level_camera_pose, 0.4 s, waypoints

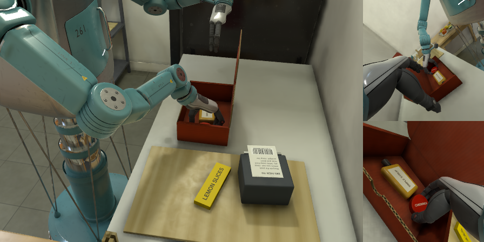R 72 652 778, 0 100 -1, 100 0 7, 52, tips 15 12 125, 21 79 126, 4 78 125. L 115 478 1023, -4 97 -24, 18 24 95, 96, tips 15 12 123, 21 -106 124, 4 -106 125. Base. Camera 675, 0 63 78, 100 1 0
R518663444500600499600500507052t500500500i500500500m500500500 L529619506496597476518524595096t500500500i500500500m500500500 B500500500

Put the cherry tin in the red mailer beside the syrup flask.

R518663444500600499600500507055t500498500i500502500m500502500 Lt500500501
